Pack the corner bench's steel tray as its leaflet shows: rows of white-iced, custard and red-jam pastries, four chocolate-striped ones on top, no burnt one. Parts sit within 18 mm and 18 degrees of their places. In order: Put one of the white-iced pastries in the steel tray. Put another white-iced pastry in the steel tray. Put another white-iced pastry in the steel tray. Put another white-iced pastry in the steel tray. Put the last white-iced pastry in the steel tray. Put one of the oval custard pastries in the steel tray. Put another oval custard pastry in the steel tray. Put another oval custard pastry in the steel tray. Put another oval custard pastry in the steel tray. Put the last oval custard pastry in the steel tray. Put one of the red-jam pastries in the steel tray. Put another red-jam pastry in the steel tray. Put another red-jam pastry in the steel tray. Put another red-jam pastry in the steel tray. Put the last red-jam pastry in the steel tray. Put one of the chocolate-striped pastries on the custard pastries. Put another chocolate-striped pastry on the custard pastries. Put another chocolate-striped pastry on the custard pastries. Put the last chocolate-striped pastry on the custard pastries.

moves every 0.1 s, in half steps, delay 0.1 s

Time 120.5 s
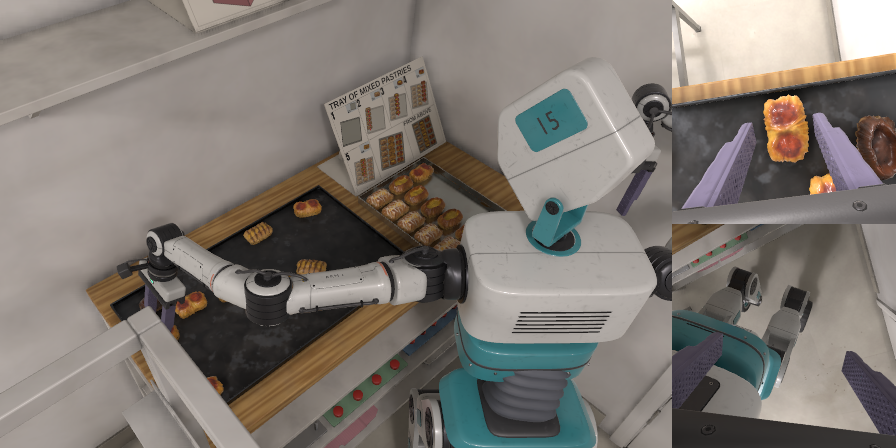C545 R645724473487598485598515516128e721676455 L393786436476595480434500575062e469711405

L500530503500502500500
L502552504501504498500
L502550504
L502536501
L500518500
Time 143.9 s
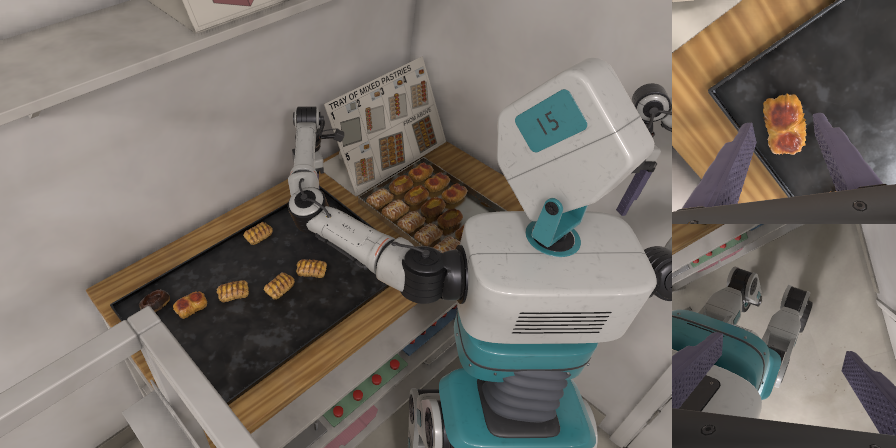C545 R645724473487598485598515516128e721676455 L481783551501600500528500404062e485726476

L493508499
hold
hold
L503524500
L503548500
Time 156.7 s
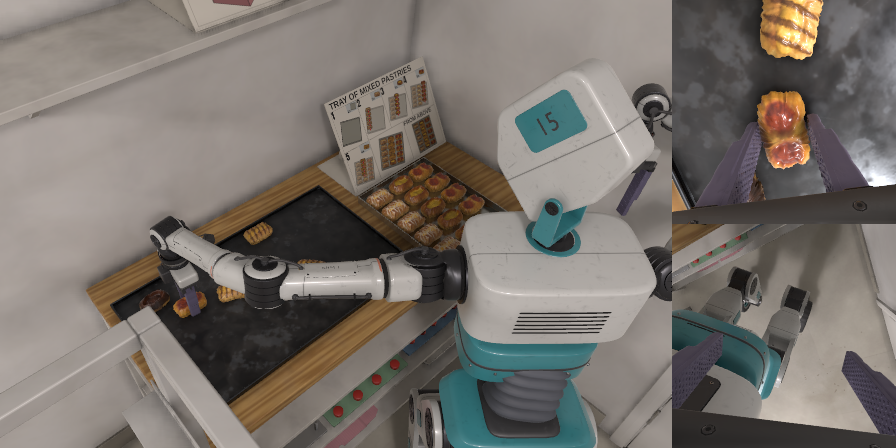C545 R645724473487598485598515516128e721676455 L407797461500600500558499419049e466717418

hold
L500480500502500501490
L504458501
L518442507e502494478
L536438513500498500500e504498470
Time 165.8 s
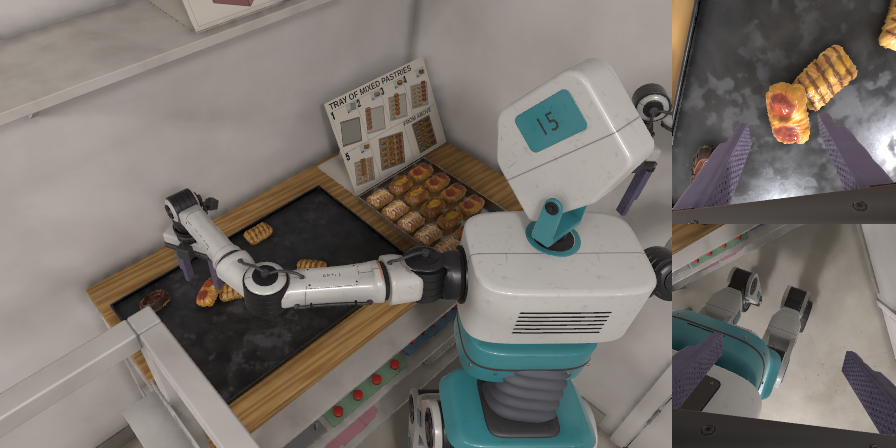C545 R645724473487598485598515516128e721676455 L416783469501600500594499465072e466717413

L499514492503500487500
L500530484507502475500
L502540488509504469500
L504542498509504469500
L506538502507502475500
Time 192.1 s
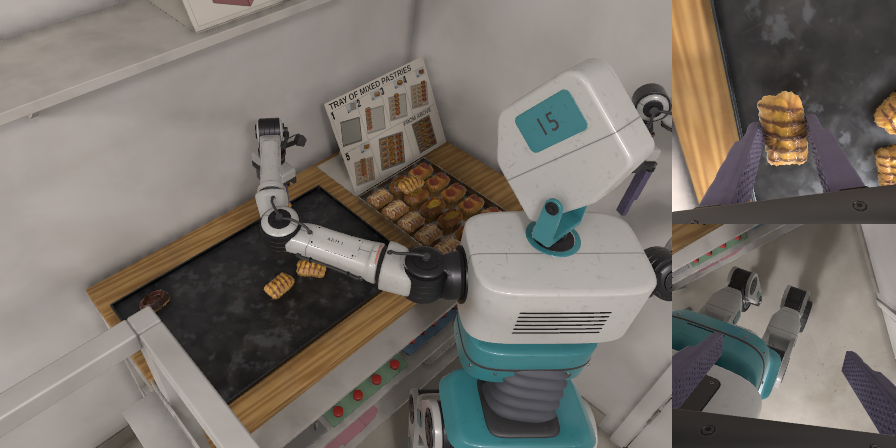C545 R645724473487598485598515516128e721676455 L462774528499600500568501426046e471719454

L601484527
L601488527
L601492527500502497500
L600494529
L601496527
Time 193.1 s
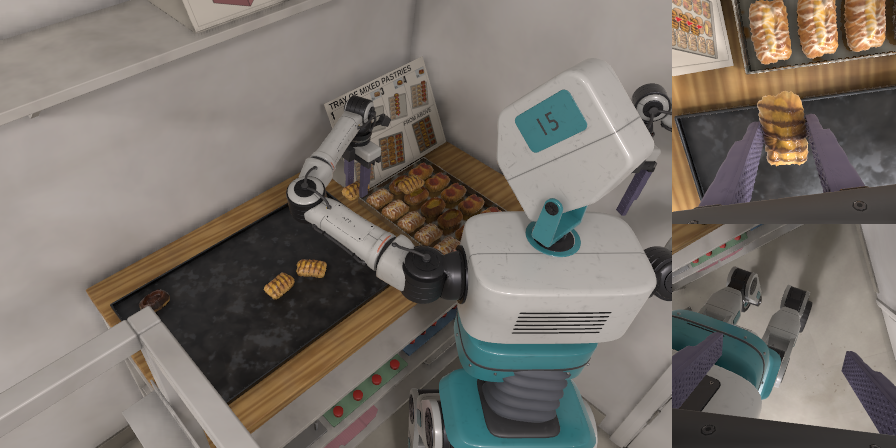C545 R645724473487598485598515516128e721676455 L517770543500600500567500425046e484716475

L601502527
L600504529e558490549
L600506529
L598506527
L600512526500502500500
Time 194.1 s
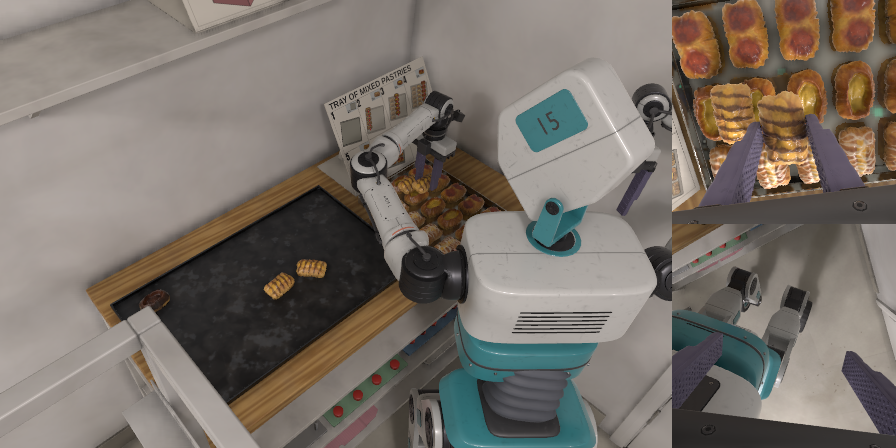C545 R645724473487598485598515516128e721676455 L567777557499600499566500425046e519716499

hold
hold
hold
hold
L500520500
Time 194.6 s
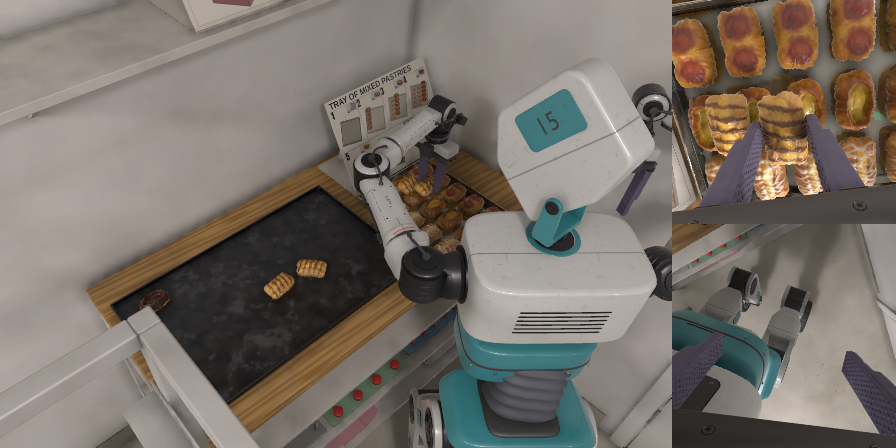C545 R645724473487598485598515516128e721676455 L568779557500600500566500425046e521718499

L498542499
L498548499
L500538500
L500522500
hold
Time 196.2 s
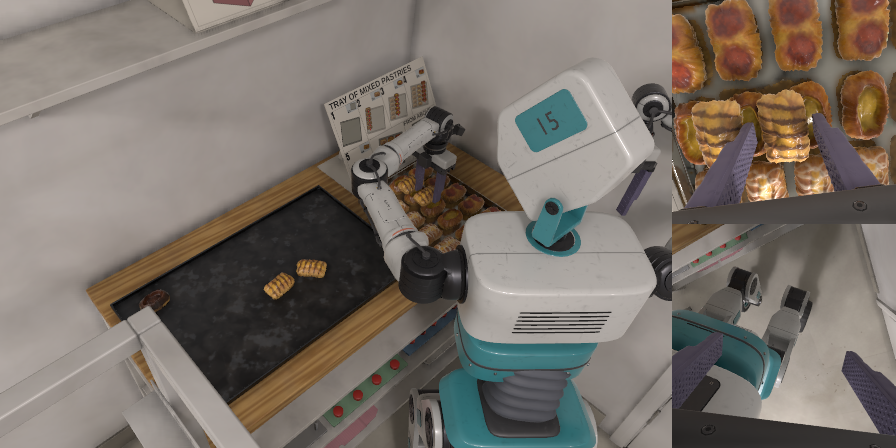C545 R645724473487598485598515516128e721676455 L568786557500600500565500424060e520721499

L438450453500518500500
L421468439498522499500
L414480434497522500500
L413490433497522500500
L413494433499522502500
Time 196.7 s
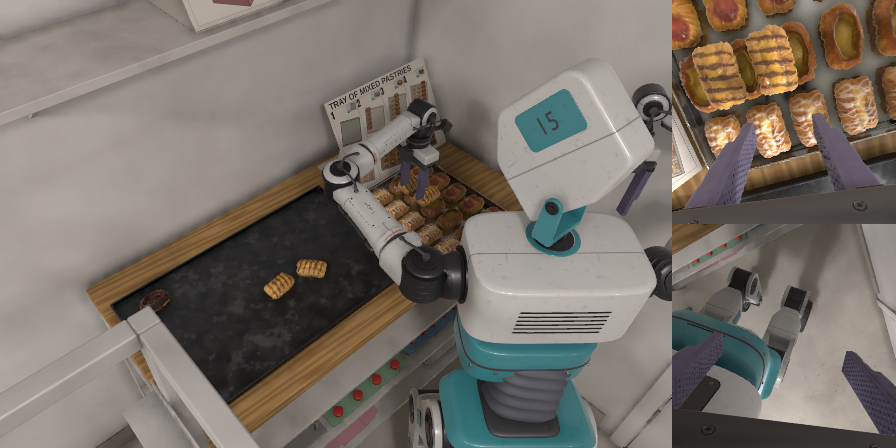C545 R645724473487598485598515516128e721676455 L552774545501600501553500415060e501717490

L411496432499522502500
L412498430497522500500
L412500430497522500500
L411502432497524500500
L411504432497524500500
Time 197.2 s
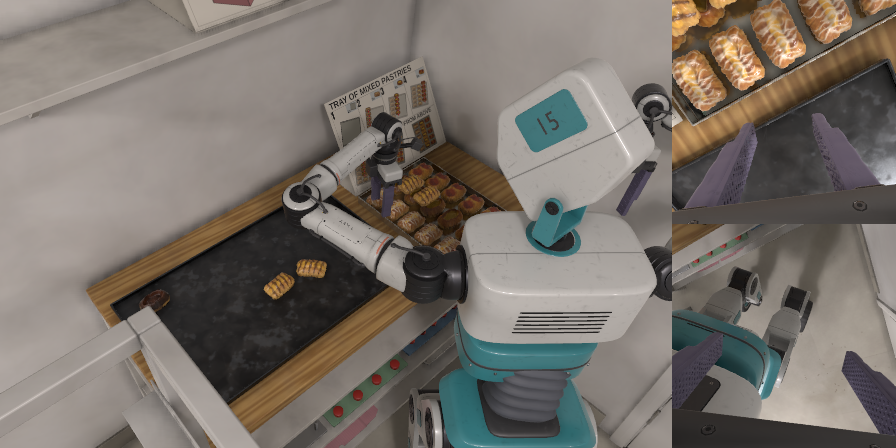C545 R645724473487598485598516516128e721676455 L528773527500600501534501406060e480718470

L413504433497522500500
L413506433499522502500
L413508433499522502500
L413512433499520502500
L416516435497520500500
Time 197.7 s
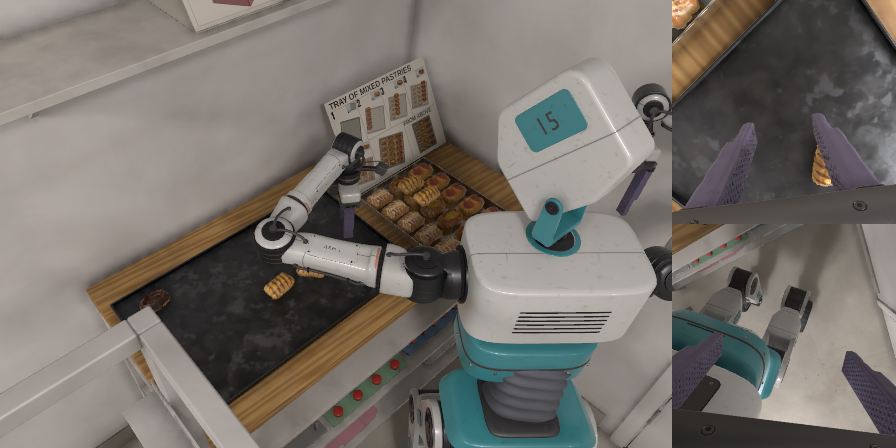C545 R645724473487598485598516516128e721676455 L504774508500600501513501401060e468719443

L420526436497522500500
L427536444499520502500
L449546462499516502500
L471546479499514502500
L489530491
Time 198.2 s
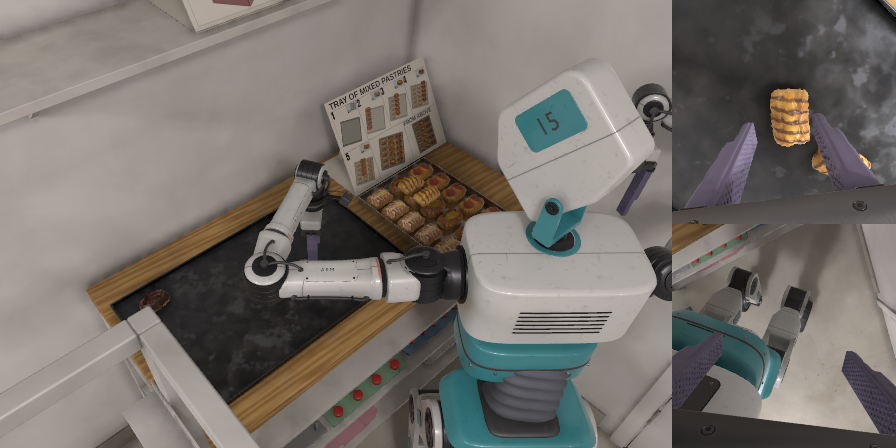C545 R645724473487598485598515516128e721676455 L485783493500600500494500400060e466718421

L497510498
hold
hold
L502524501e498506499
L502548501503502500500e498506499
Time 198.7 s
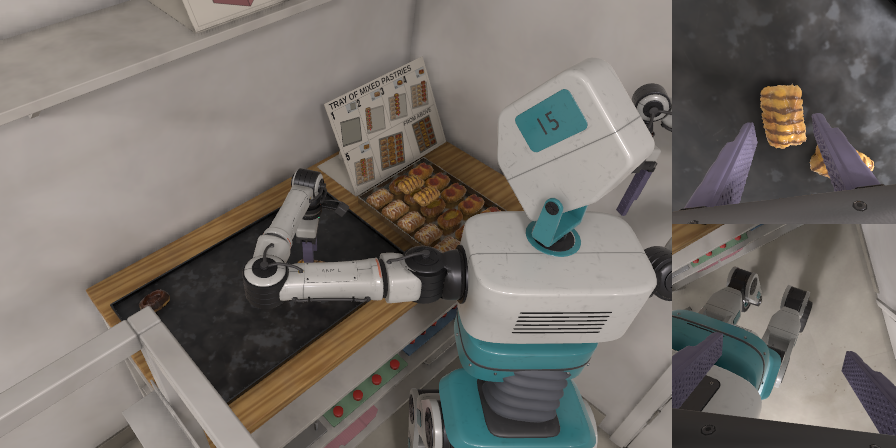C545 R645724473487598485598515516128e721676455 L483787492500600500491500400060e466718419

L502550501e499504502
L500534500e497500500
L500518500e499502502
hold
hold
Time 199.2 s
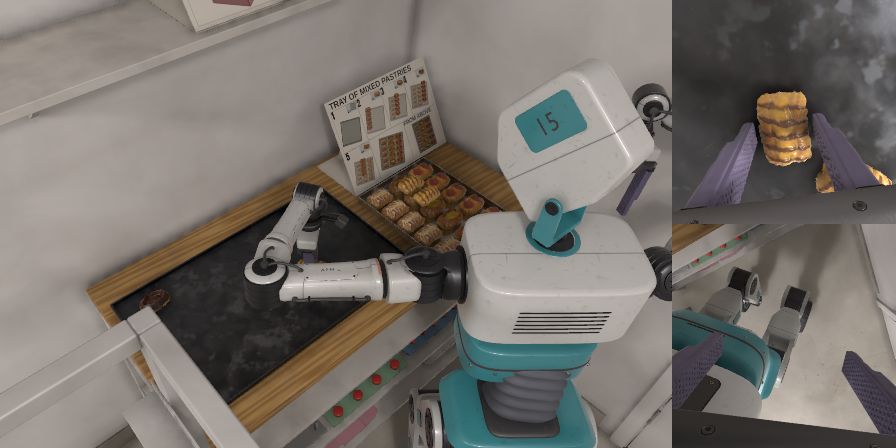C545 R645724473487598485598515516128e721676455 L483797492500600500490500400060e466719419

hold
L500500500500500500485
hold
hold
hold
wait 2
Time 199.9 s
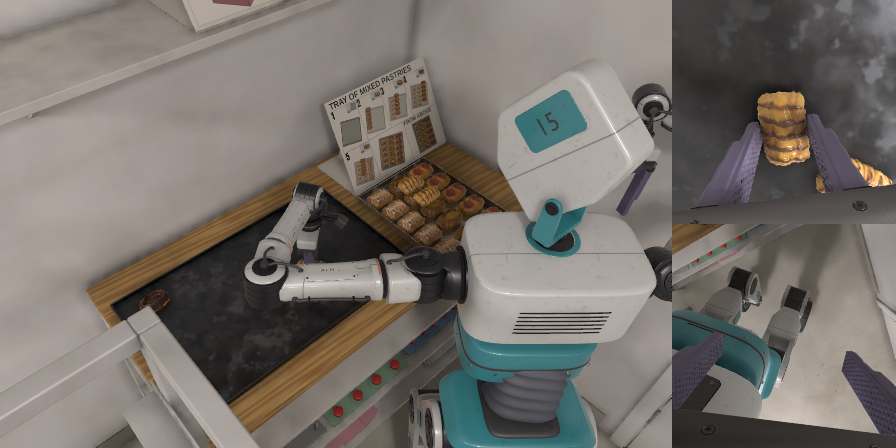C545 R645724473487598485598515516128e721676455 L483797492500600501490500400048e466719419

hold
hold
L500480500
L503458500498498499500
L508434503498494499500
L517420511500490500500
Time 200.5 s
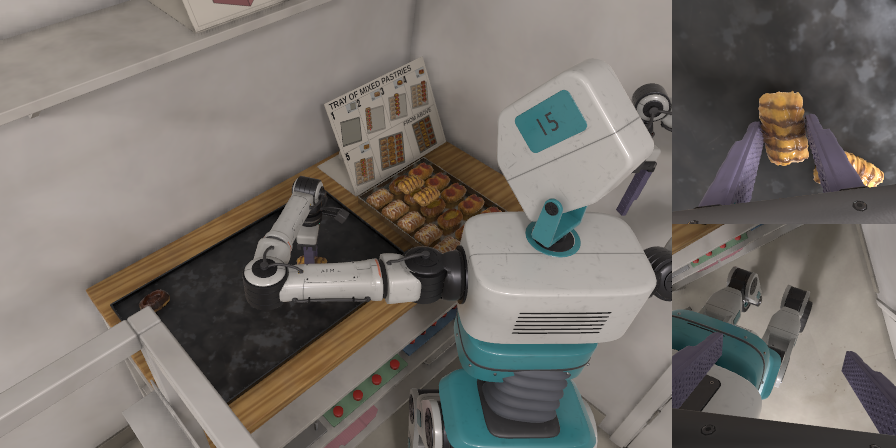C545 R645724473487598485598515516128e721676455 L484790492500600500491500400046e466719419

L541424522499484502500
L567438535499480502500
L583456546500478500500
L590470551498478499500
L593480551498480499500e518492596
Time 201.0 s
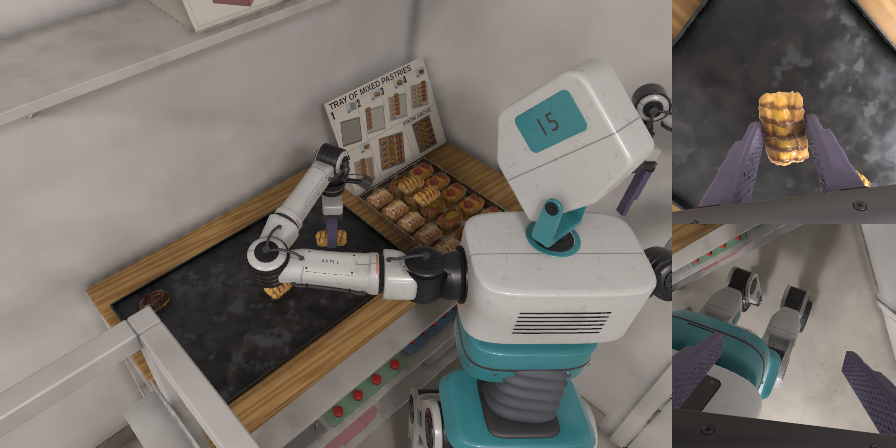C545 R645724473487598485598515516128e721676455 L499773501500600500508500400046e466719432

L594486552500480500500e525488594
L596490553501478498500
L596494553501478498500
L596496553501478498500
L594496552501478498500
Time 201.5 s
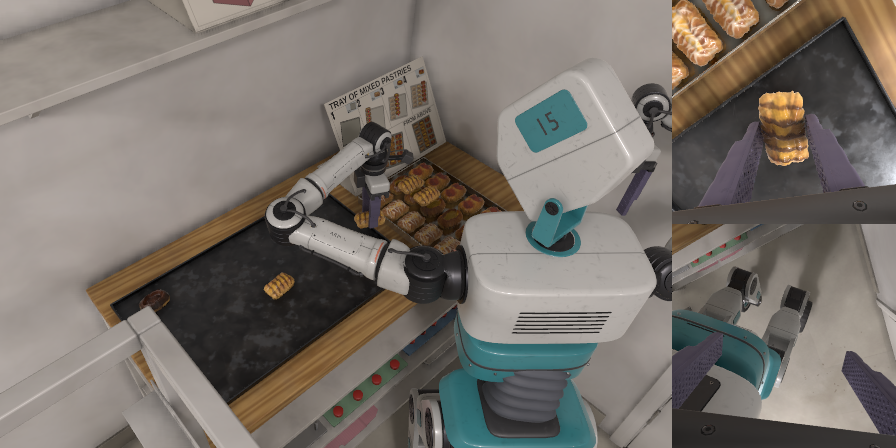C545 R645724473487598485598515516128e721676455 L525770515500600499528499404046e473717459

L595498550501480498500
L597500552500480500500
L596504553500478500500e574492577
L596504553503478500500e576488565
L594506552503480500500
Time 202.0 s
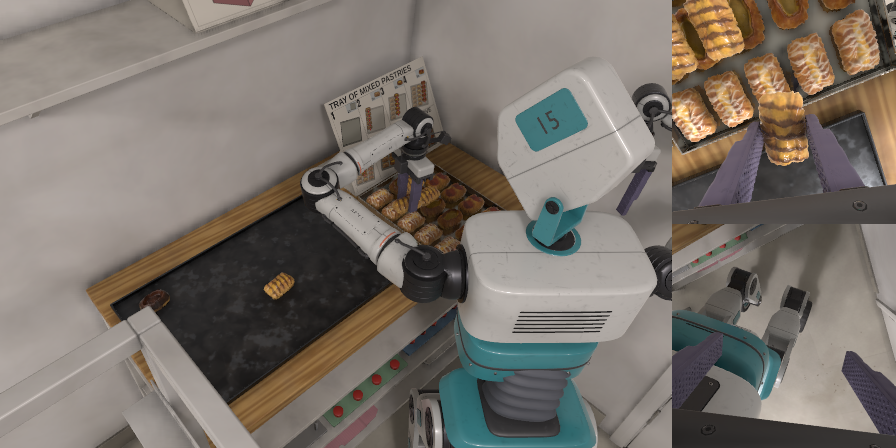C545 R645724473487598485598515516128e721676455 L551770530500600499547499412046e491716483

L593510554501480498500
L591514552501480498500
L583524546503480500500
L562532534503484500500
L538538523501488498500
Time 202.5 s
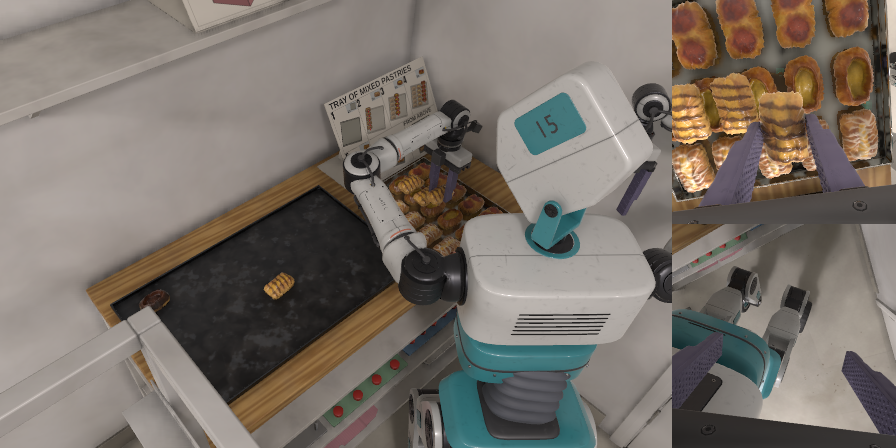C545 R645724473487598485598515516128e721677455 L576775543499600499563500422046e515715497

L516526512
hold
L500500500503500500500
hold
hold
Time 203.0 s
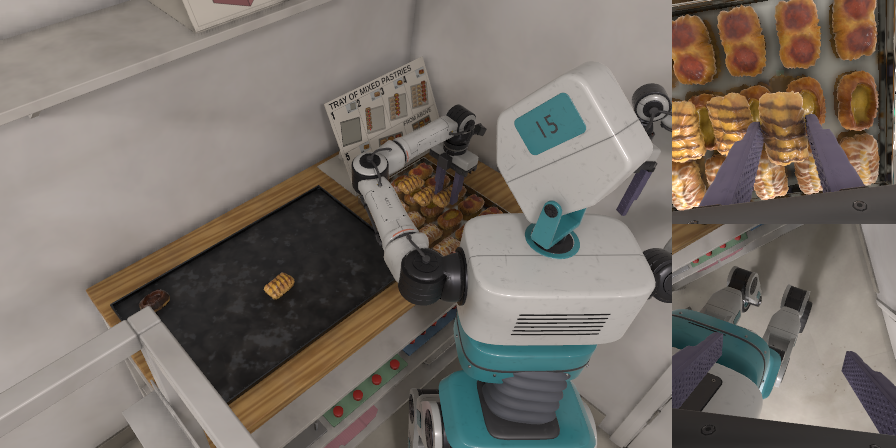C545 R645724473487598485598515516128e721677455 L579779545500600500566500425046e520718499

hold
hold
L500524500
L501546498
L500550497
L500536500
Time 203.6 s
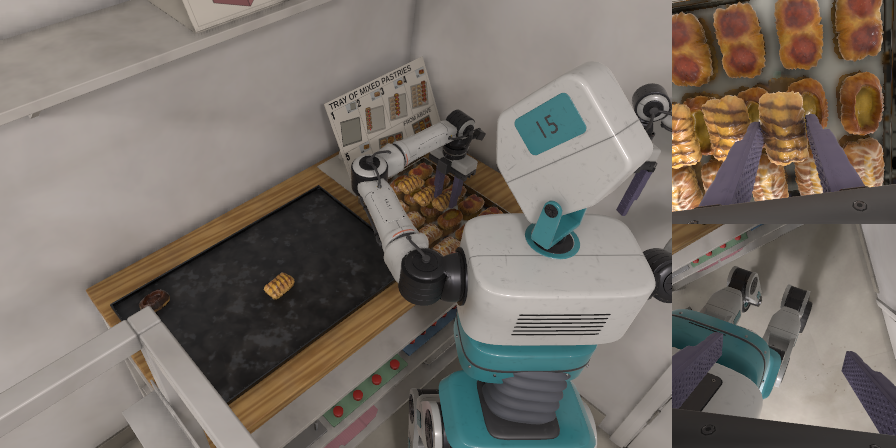C545 R645724473487598485598515516128e721677455 L579784545500600500566500425046e519720499

L500520500
L500506500
hold
hold
L500500500500500500514
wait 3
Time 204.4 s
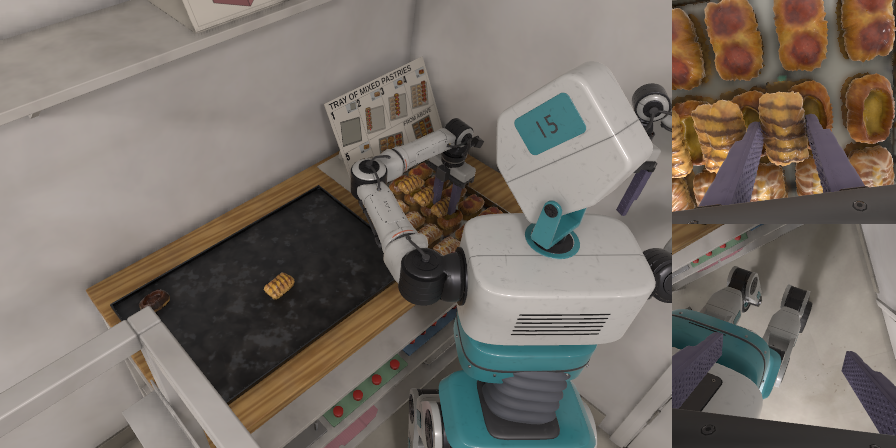C545 R645724473487598485598515516128e721677455 L579789545500600500566500425046e519723499

hold
hold
L498484499
L497454498
L477438487498500499500
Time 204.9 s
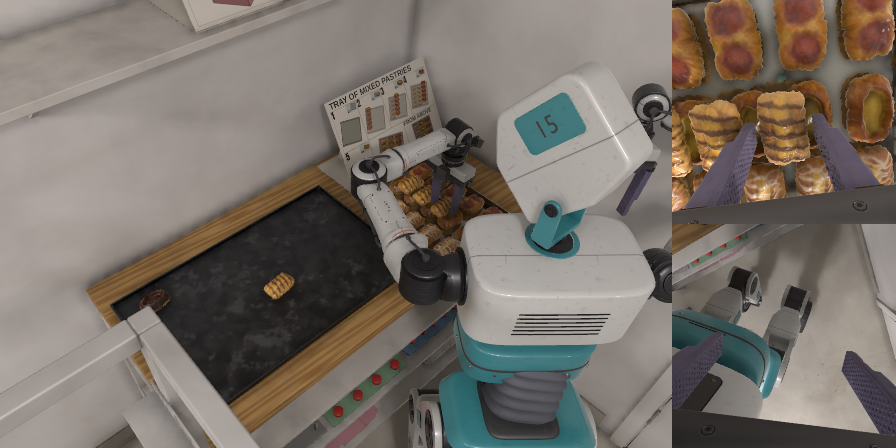C545 R645724473487598485598515516128e721677455 L579788544500600500566500425060e519722499

L444444468498498499500
L417462454
L406476448500498500500
L404486444499496502500
L404492444
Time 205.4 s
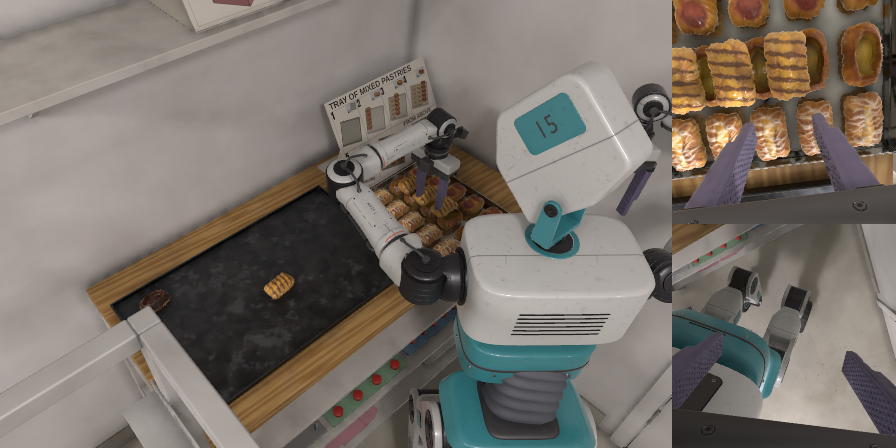C545 R645724473487598485598515516128e721677455 L563775536501600501567500426060e502717491

L402494443497498500500
L402496443497496500500
L401498444
L401500444499498502500
L402500443499498502500
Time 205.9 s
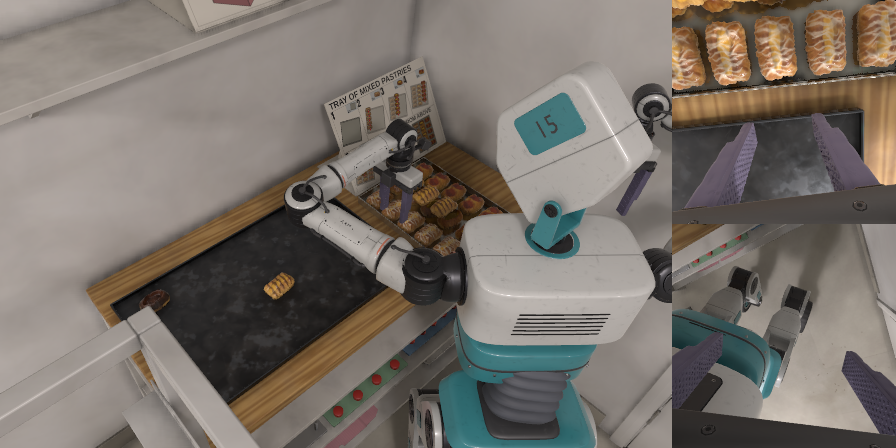C545 R645724473487598485598516516128e721677455 L537774520501600500569500428060e481718471

L404500444499496502500
L404502444
L404502444497498500500
L403502446497496500500
L403504446
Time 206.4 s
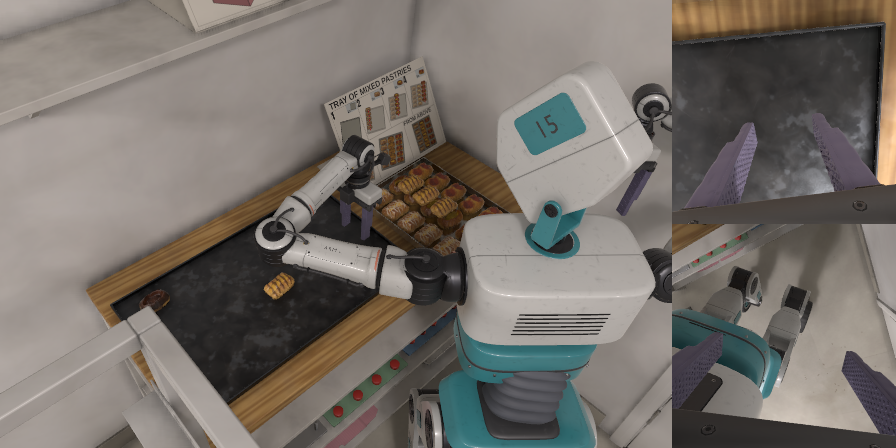C545 R645724473487598485598516516128e721677455 L510774505500600500571500430060e468720444

L404506444500496500500
L404508444
L404510444499498502500e502504414
L404514447499496502500e506508425
L406520448e508508432
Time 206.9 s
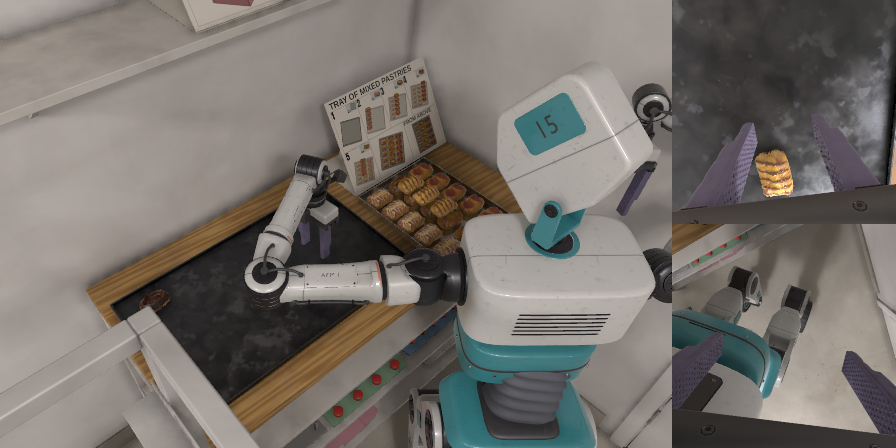C545 R645724473487598485598515516128e721677455 L484776490501600500573499432060e466720418

L410528449e510502439
L428538458499498502500e510500452
L453546473500496503500e507498469
L476538486e502500484
L491518495
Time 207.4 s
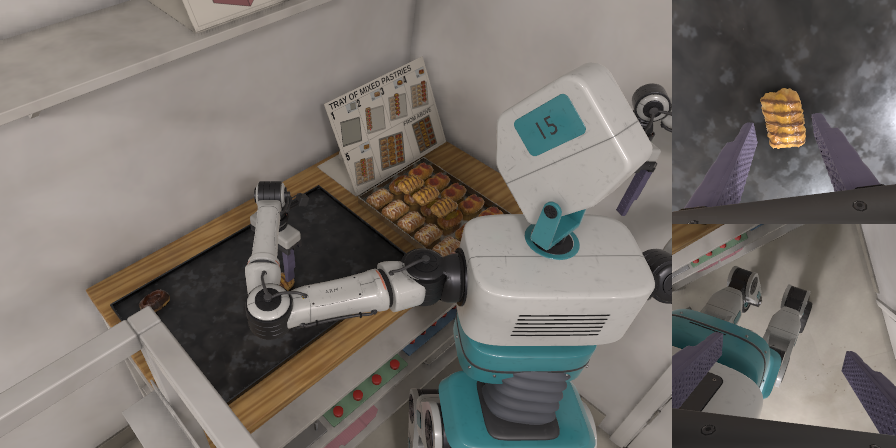C545 R645724473487598485598515516128e721677455 L463785478501600500575499434060e469721403

hold
hold
Re503490500 L504524501499498502500e499486502
L507548501499496502500
L506548499500496500500
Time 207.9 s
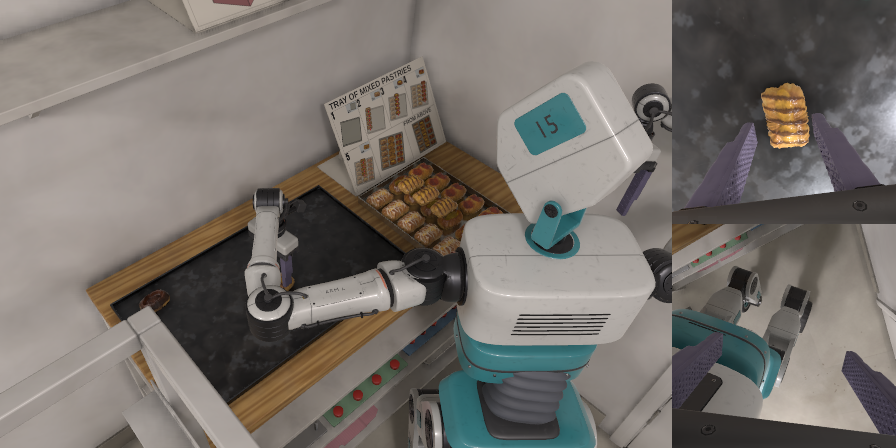C545 R645724473487598485598515516128e721677455 L462789477500600500575500434060e469720403

L503534500
L500516500
L500506500
hold
hold
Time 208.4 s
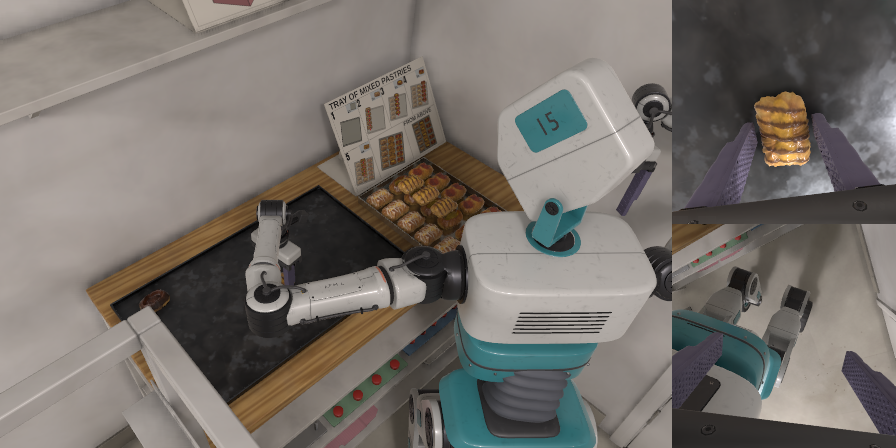C545 R645724473487598485598515516128e721676455 L463797477500600500577500436060e469719403

L500498500500500500485
hold
L500500500
hold
hold
hold
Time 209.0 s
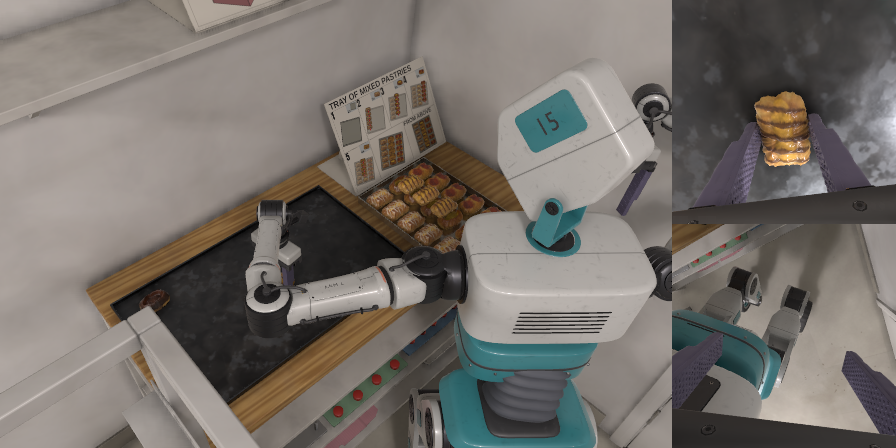C545 R645724473487598485598515516128e721676455 L463797477500600500577500436050e469719403

hold
hold
hold
L500480500
L502456501
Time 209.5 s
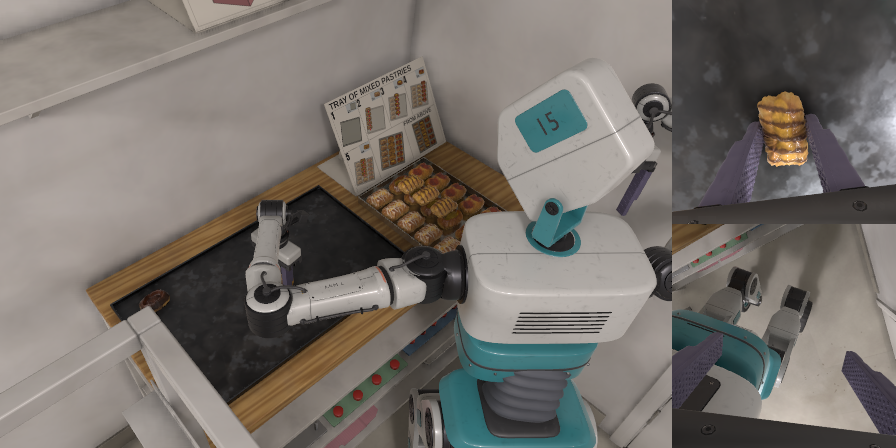C545 R645724473487598485598515516128e721676455 L463796477500600499577500436046e469719403

L509432505
L523420510500502500500
L551426523e490506525
L576442533500504500500e488508544
L591460540
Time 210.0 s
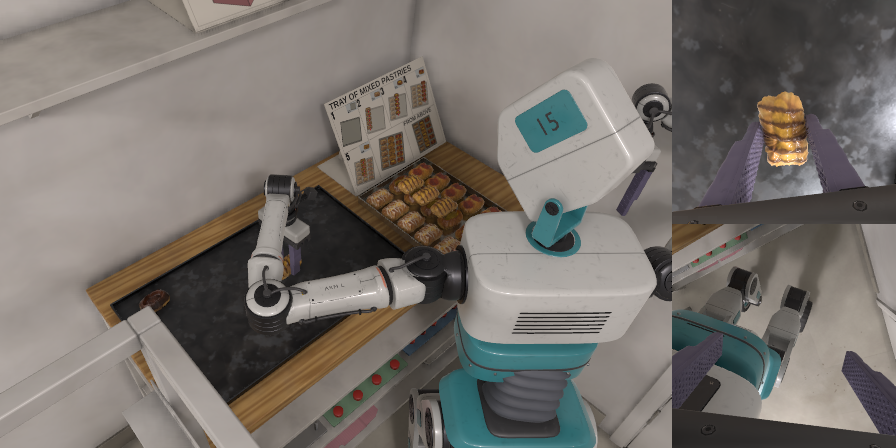C545 R645724473487598485598515516128e721676455 L471778481500600500576500435046e468719405

L597472542498504499500
L602482543498504499500
L603486544
L603490544498504499500
L602492545
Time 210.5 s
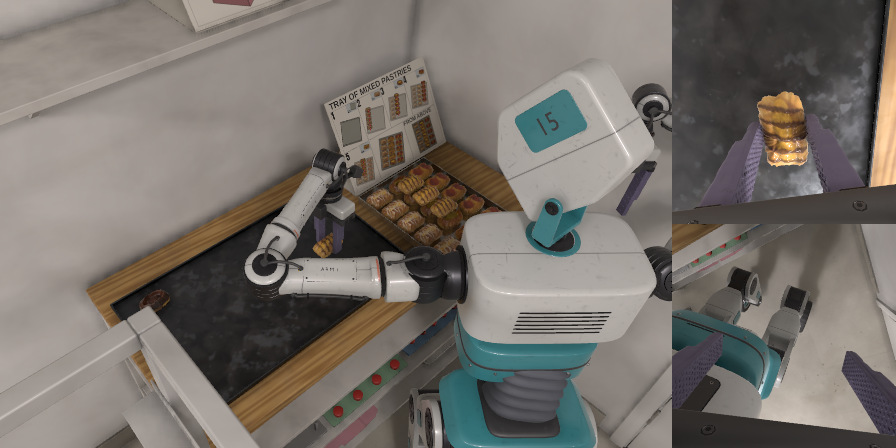C545 R645724473487598485598515516128e721676455 L498772492499600499574500432046e465719424

L602494545501504498500
L603496544e522492597
L603498544501504498500e531488602
L602496545
L602498543501504498500
